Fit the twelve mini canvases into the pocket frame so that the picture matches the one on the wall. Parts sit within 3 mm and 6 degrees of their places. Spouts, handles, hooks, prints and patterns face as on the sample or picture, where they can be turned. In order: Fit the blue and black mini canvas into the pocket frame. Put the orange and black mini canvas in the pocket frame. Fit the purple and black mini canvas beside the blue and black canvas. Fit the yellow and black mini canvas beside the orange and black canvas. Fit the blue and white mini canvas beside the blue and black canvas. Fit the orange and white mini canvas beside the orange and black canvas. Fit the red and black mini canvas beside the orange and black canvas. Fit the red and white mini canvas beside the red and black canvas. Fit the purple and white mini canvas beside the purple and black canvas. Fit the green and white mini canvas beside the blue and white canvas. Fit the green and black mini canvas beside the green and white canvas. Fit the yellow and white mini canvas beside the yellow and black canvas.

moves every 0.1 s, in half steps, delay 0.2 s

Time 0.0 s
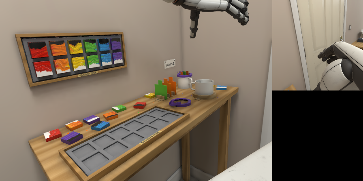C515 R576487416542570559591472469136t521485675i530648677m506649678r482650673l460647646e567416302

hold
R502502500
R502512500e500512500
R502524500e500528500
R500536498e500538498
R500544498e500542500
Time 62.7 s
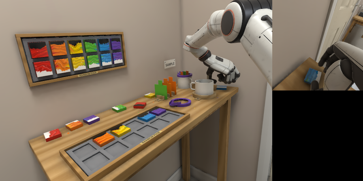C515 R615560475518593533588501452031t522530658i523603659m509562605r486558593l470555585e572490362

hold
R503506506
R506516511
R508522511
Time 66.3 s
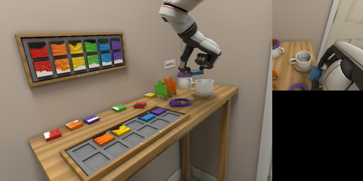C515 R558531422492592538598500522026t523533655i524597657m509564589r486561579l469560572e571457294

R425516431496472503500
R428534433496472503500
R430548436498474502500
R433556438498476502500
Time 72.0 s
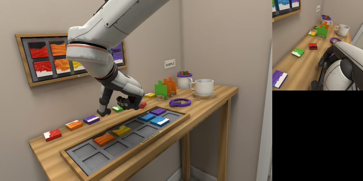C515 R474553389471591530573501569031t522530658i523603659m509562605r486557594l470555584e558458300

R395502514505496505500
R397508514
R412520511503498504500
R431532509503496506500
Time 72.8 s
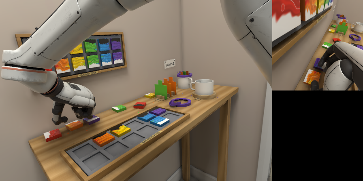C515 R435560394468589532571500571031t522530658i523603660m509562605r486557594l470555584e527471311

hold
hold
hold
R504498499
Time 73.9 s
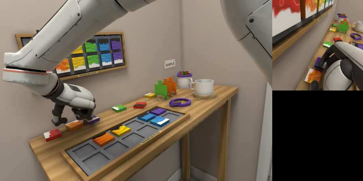C515 R435560394467589532570500571031t522530658i523603660m509562605r486557594l470555584e527471311

R490522510
R493520507
R498516502
R500512500t501503497i501498497
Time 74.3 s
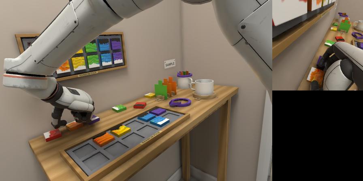C515 R433564396467589532570500571031t522530658i523603660m509562605r486557594l470555584e524473312

Rt501505497i501495497
R502502500
Ri500496499
Rt500501500i500495500
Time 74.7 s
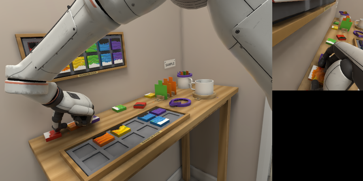C515 R432567396467589532570500571027t523533655i524600657m509562605r486557594l470555584e523474313

Rt499498502i500498500
Rt500502501i501497499m500500498r500501497l500501498
Rt500505500i501495498m500499495r500500496l501500496
R504492497r500500496l501501496
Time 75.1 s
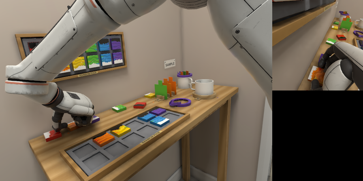C515 R432567396467589532570500571025t523533656i524597657m509562605r486557594l470555584e523474313

R504482499t501506497m500500495r500500496l501501496
R504462497500496500500m500500495r500500496l501501496
R507448497500492500500r500501496
R515442491500482500500m500500496r500501496l500501497
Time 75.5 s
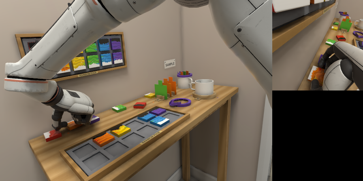C515 R432565396467589532570500571025t523533656i524597657m509561599r486557588l470557579e523474313

R520448488500472500500i501494498m500500496r499501496l500501497
R524464485500466500500
R525484483500464500500m500501496r499501497l500501497
R523494483500462500500
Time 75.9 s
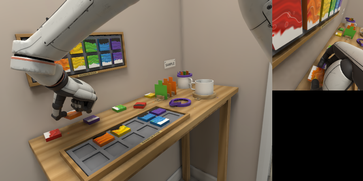C515 R435553394462589526557500582025t524533655i524597657m509561593r486558583l470558575e533467310

R523496483500462502500
R526496485500462502500m500502498r500502499l500501499
R526498485500464500500
R524498485500462500500
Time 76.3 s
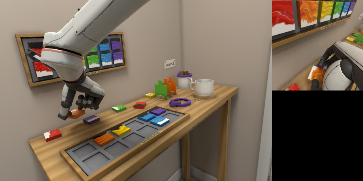C515 R439553390456588515532500595025t524533655i524597657m509562590r486558581l469559573e547461305

R523498483500462500500r500502499
R523496483498462500500
R524496485498464500500
R520498488500468500500
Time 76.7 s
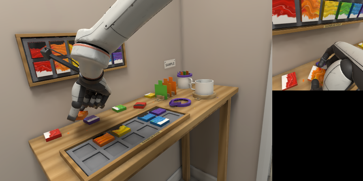C515 R444553385454589502503500600026t524533655i524597657m509564589r486561580l469560572e557458302

R518498488500470500500
R516498489498472502500
R515498491498476502500
R515498491500478500500
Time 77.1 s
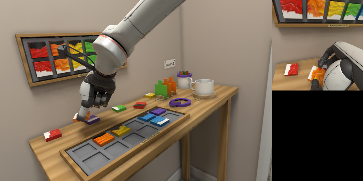C515 R447552382455589490479500598026t524533655i524597657m509564589r486561579l469560572e563457299

R514498489500478500500
R512498489498476500500
R512498489498476500500
R514498489500474500500
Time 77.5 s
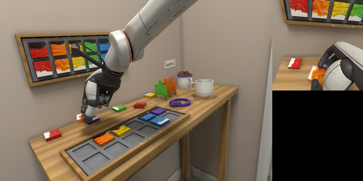C515 R450552380457588483463500593026t524533655i524597657m509564589r486561579l469560572e566457298

R516498487500470500500
R515498485500466500500
R517498484500464502500
R519498484498462502500
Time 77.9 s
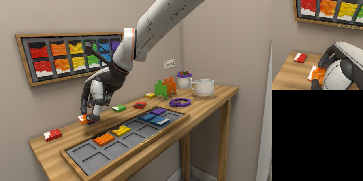C515 R453552377461589474444500583026t524533655i524597657m509564589r486561579l469560572e566457299

R519498482498460500500
R519498482498460500500
R519500482498462500500
R519498484500462500500
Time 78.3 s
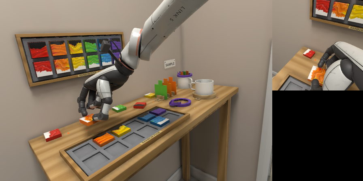C515 R457552373470588465423499564026t524533655i524597657m509564589r486561579l469560572e564458302

R521500482500462498500
R519500482498462498500
R519502482498462498500
R519500482498460498500
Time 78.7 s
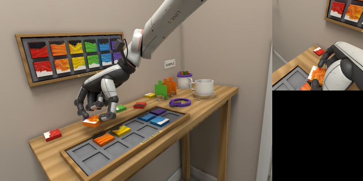C515 R462552369480589458408499540026t524533655i524597657m509564589r486561579l469560572e562458307

R520500480498460498500
R520500480498460498500
R519500480500462498500
R519500480500462498500
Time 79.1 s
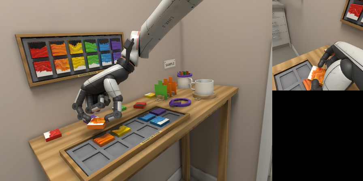C515 R466552364493589454401499512026t524533655i524597657m509564589r486561579l469560572e558460314

R520500478498460498500
R520500478498460498500
R518502478498462498500
R518500478500462498500
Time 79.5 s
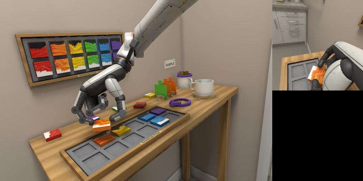C515 R470552360506589454401498484026t524533655i524597657m509564589r486561579l469560572e554462319

R520500478499460496500
R520500478499460496500
R520506478500460498500
R520510478500462498500
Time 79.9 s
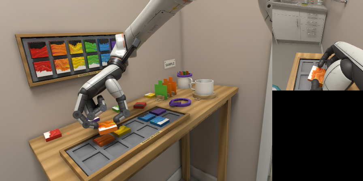C515 R474552356519589458410499457026t524533655i524597657m509564589r486561579l469560572e550465323

R517522480497468496500
R515532485499474496500
R510530490499484496500
R505518495
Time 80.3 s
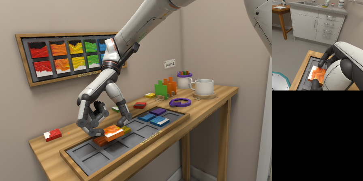C515 R478555352529589464424498435026t524533655i524597657m509564589r486561579l469560572e546467325

R504510499500498500500
hold
R504498499500500500500
hold
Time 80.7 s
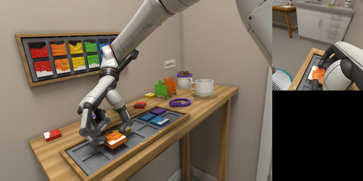C515 R479559351531589466427499431026t524533655i524597657m509564589r486561579l469560572e543468327

R502498500
R503506495507500503500
R508516488515500503500
R508518488517500503500
R505512493515500503500
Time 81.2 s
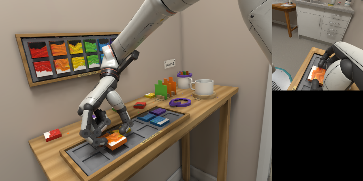C515 R479561351531590468427501431026t524533655i524597657m509564589r486561579l469560572e544468326

R503508495
R504504491498500500500
R503504495487500498500
R502506502481500498500
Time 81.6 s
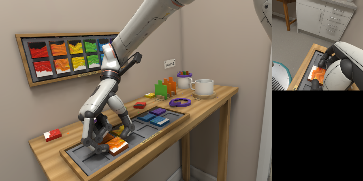C515 R480564350530592476427505432026t524533655i524597657m509564589r486561579l469560572e547465321

R503506504484500499500
hold
hold
R502500498t501505498i501495498
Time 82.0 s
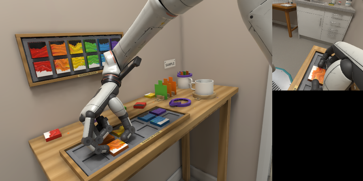C515 R480565349530589466427499431026t523533655i524597657m509564589r486561579l469560572e544468326

Rt500502499i500498499
Rt500499500i500501500
Ri500502500
Rt500498500
R502498500
R502496502
R502490502t500501500i499501500m500498505r500499502l500499502
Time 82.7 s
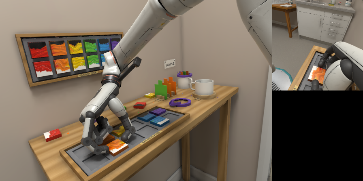C515 R480565349531589466427499431029t523531655i524599657m509564589r486561579l469560572e543468326

R502484500t500502500m500499508r500499506l501497507
R505468507500502500500t500503500m500499508r500498505l500498505
R508454519502506500500t500501500i500501500m500500509r500497509l501498508
R515450546502518502500t499498503i499504503m500500508r500498506
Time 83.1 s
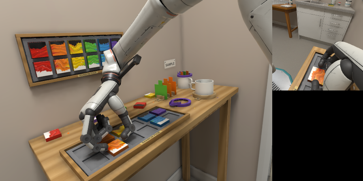C515 R480562349531589466427499431028t523532655i523599656m509563595r486560584l469557576e544468326

R521458575503528504500m500499507r499501505l501499505
R527476595505534503500r500500503
R528490603507536503500t500499501l501500502
R530496602507536503500r500499502
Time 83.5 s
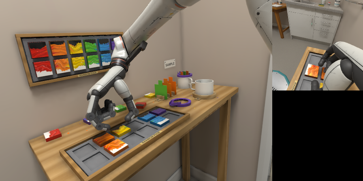C515 R483553362523590463417499444031t522531657i523603659m509562605r486558591l469556583e548467326

R530498602507538503500l500500501
R529500604509538502500
R528500603509536502500
R528500603510538500500
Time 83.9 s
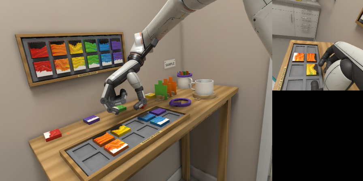C515 R488552385511592462405499469031t523530658i523603659m509561605r486557593l470556585e553469333

R528500603510538500500
R528498601510538500500
R528500601510538500500
R526504601510538500500
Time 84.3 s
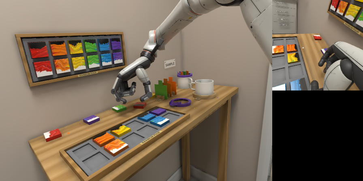C515 R493552408501593464400500497031t523530658i523603659m509561605r486557593l469556585e556471340

R526508601510538500500
R521520586510532498500
R517532568508524498500
R510532541506516499500
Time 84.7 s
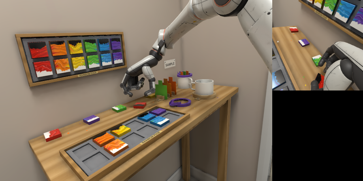C515 R498554430492595470403500524031t523530658i523603659m509561605r486557593l469556585e560475346

R503522516
hold
R500502498
hold
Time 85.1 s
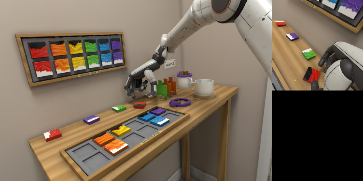C515 R499560438490596473406500534031t523530658i523603659m509561605r486557593l469556585e560478350

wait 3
R500500498
R498500498
hold
hold
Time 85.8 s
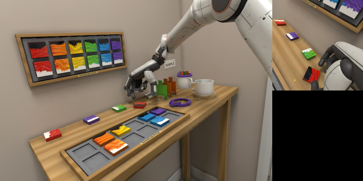C515 R499560438490596474406500533031t523530658i523603659m509561605r486557593l469556585e560478349

hold
R498506490
R495516483
R492522481
R493522487
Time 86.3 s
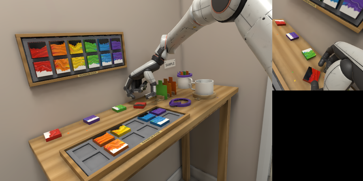C515 R499560437490596474406500533031t523530658i523603659m509561605r486557593l469556585e560478349

R497518493
R501512496t501503497i501497497
R502506500t501505497i501495497
R502502500i501495498
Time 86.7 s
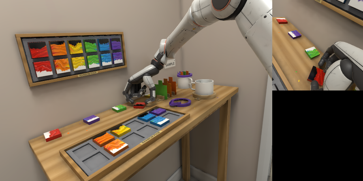C515 R497565434490596474406500533031t523530658i523603659m509561605r486557593l469556585e559477348

Rt500503499
Ri501495500
Rt499498501i500498499
Rt500501501i501496498m500500497r500500498l501500498
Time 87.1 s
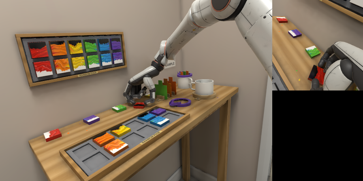C515 R498567434490596474406500533024t523534655i524598657m509561605r486557593l469556585e559477348

Rt500505500i500495498m500499495r500500496l501501496
R500492498r500500496
R500482498500502500500t501506497m500500495r500500496l501501496
R499462494500504500500i501495498m500500495r500500496l501501497
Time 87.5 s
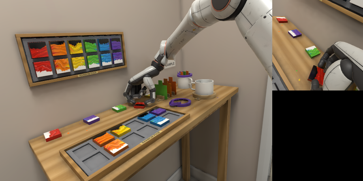C515 R498566434490596474406500533025t523533656i524597656m509561602r486557591l470556583e560477348

R495444487502508502500r500501496l501501497
R488440470502520500500m500500496r500501496l500501497
R483448454500530500500m500500496r500501496l500501497
R477464445500536500500
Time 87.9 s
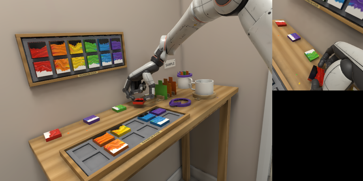C515 R497559433489596474407499537025t523533655i524597657m509561596r486558586l470558578e560474344

R477482443500536500500m500501497r500501496l500501497
R476494441500538500500
R476498441500538500500m500502498r499502498l500501497
R476498441500538500500
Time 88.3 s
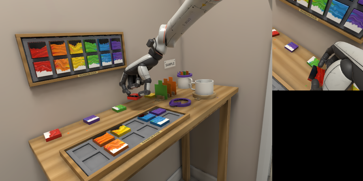C515 R492552423483596478419500559025t524533655i524597656m509561592r486559582l469559575e562464326

R477498443500536500500m500502498r499502499
R477498445500536500500
R478498447500534498500
R480498451500532498500
